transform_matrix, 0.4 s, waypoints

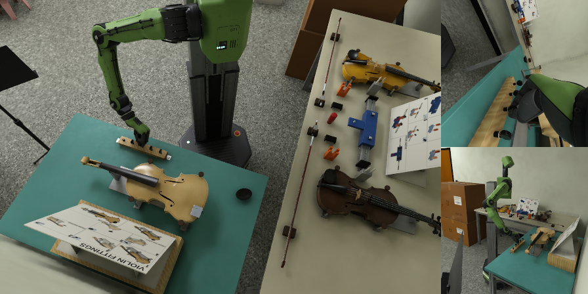R 211 -419 55, 53 -24 -82, 50 86 8, 0, tips 15 39 124, 16 55 126, 6 44 71, -10 40 63. Base. Camera 907 -223 1289, -44 13 -89, 22 98 3
matrix: -0.686 0.503 0.525 0.211 0.451 0.861 -0.235 -0.419 -0.570 0.075 -0.818 0.055; gripper: 0.000; thumb: 0.015 0.039 0.124; index: 0.016 0.055 0.126; middle: 0.006 0.044 0.071; ring: -0.010 0.040 0.063
base: 0.000 0.000 0.000

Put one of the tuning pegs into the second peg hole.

matrix: -0.698 0.481 0.531 0.211 0.433 0.874 -0.221 -0.419 -0.570 0.076 -0.818 0.058; thumb: 0.016 0.050 0.121; index: 0.018 0.044 0.122; middle: 0.006 0.044 0.066; ring: -0.010 0.041 0.058
